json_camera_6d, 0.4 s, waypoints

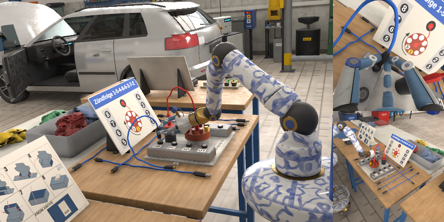R -21 87 1616, -87 32 38, 29 -30 91, 9, tips 0 -26 145, 6 0 147, -5 0 147. Base. Camera 1496, -9 -95 -30
{"arm": {"position": [-0.021, 0.087, 1.616], "rotation": [-0.407, -0.898, -0.165, 0.291, -0.298, 0.909], "gripper": 0.009, "thumb": [0.000, -0.026, 0.145], "index": [0.006, 0.000, 0.147], "middle": [-0.005, 0.000, 0.147]}, "base": [0.000, 0.000, 0.000]}

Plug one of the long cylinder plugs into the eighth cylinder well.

{"arm": {"position": [-0.023, 0.087, 1.615], "rotation": [-0.429, -0.889, -0.158, 0.291, -0.302, 0.908], "gripper": 0.021, "thumb": [0.000, -0.025, 0.147], "index": [0.017, 0.010, 0.147], "middle": [-0.017, 0.010, 0.147]}, "base": [0.000, 0.000, 0.000]}
